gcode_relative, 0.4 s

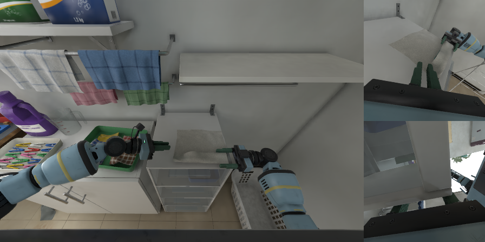R 443 -177 895, 0 100 0, -100 0 0, 65. L 482 70 933, 30 -86 -42, -92 -37 12, 13. Base. Head 0 43. Camera 152 0 1398, 73 0 -68, 0 -100 0

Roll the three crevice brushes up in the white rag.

T1 G91 G1 X2.0 Y0.2 Z-1.0 A-0.2 B0.0 C0.0 S50.1
